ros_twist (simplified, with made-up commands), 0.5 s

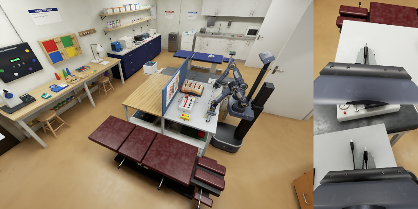R 384 -347 40, -5 -69 -72, -100 8 0, 11. L 379 496 39, 0 70 -72, 100 1 1, 11. Base. Camera 474 1802 1270, 34 -69 -64, -90 -43 -2

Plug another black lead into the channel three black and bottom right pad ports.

right_twist: {linear: {x: 0.071, y: 0.035, z: 0.209}, angular: {x: 0.55, y: -0.24, z: -0.21}}
right_gripper: {position: 0.000}
left_twist: {linear: {x: 0.081, y: -0.061, z: 0.209}, angular: {x: -0.47, y: -0.29, z: 0.29}}
left_gripper: {position: 0.000}
cmd_vel: {linear: {x: 0.000, y: 0.000}, angular: {z: 0.000}}
